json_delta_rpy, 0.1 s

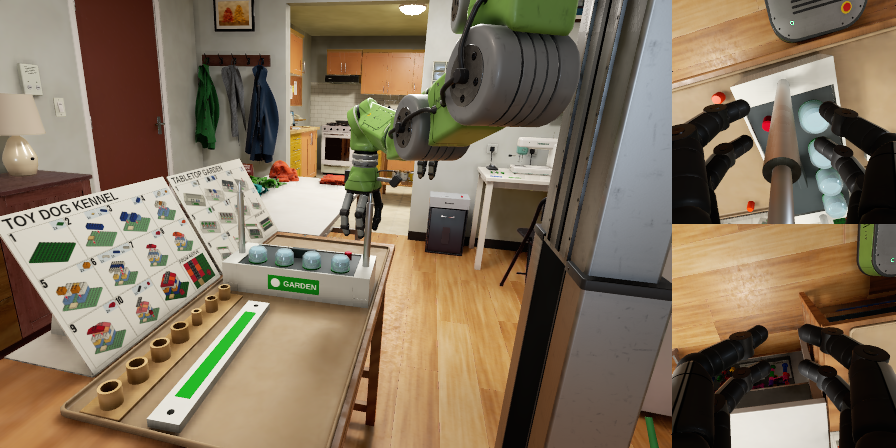R 164 -708 240, 0 0 -100, 13 99 0, 26, tips 18 -21 146, 18 21 146, -18 21 147, -18 -21 146. L 299 -211 176, 0 1 -100, 26 96 1, 60, tips 19 38 147, 18 -38 146, -18 -37 147, -18 38 147. Base. Camera 146 677 453, 23 -93 -29, -97 -25 3

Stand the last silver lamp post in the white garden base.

{"left": {"position": {"x": 0.0, "y": 0.7, "z": 8.7}}}
